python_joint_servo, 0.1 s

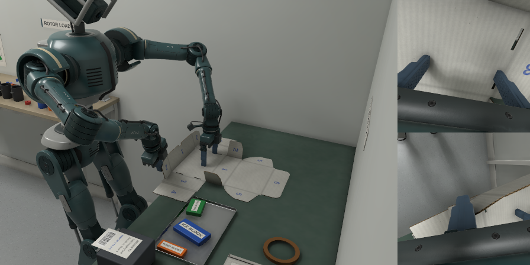R joints 79 28 -113 110 72 -45 87, 352 -6 846, -1 38 -92, 1 92 38, 0. L joints 87 36 -123 89 87 -55 55, 468 209 815, 1 0 -100, -1 100 0, 108. Torso joints 444. Base. Camera 984 -1062 1592, -37 82 -44, 91 42 3
right.servo_j([1.379, 0.488, -1.971, 1.914, 1.260, -0.792, 1.514])
right.gripper.move(0.000)
left.servo_j([1.510, 0.632, -2.139, 1.553, 1.518, -0.963, 0.961])
left.gripper.move(0.108)
torso.move(0.444)
base.move(0.000, 0.000, 0.000)

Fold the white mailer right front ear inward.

right.servo_j([1.388, 0.440, -1.951, 1.795, 1.369, -0.815, 1.405])
left.servo_j([1.480, 0.615, -2.149, 1.523, 1.512, -0.946, 0.949])
left.gripper.move(0.110)
torso.move(0.443)
